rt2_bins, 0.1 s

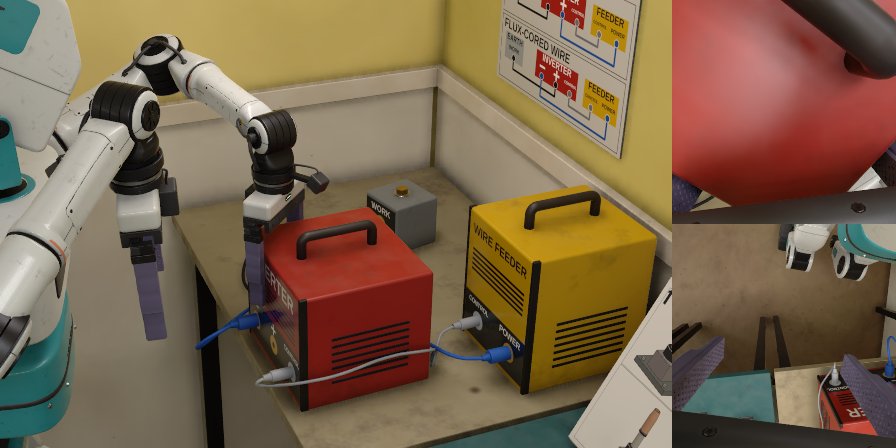R 280 -247 331, 5 10 -99, -2 100 10, 128. L 462 127 121, 0 0 -100, -52 -85 0, 128. Base. Camera 341 -1453 1066, 12 87 -47, 99 -14 0

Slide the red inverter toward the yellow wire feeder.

0 128 128 128 128 128 128 0 129 127 128 128 127 127 0 128 128 128
